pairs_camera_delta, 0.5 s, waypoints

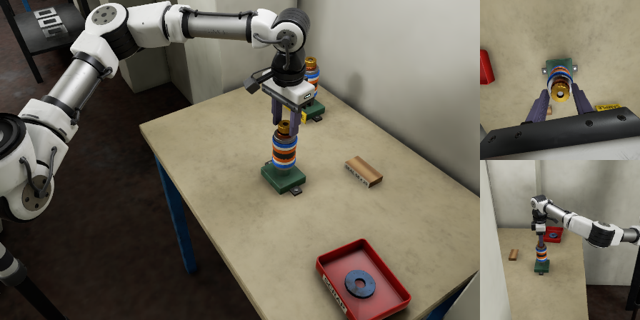R 103 -80 855, 4 71 70, -63 -53 58, 43. Base. Camera 716, -4 -72 -69

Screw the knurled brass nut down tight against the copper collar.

position x=+0 y=+0 z=+0 rotation rx=-3.1 ry=-49.7 rz=-47.9 | base forward=+0 left=+0 turn_left=+0.0
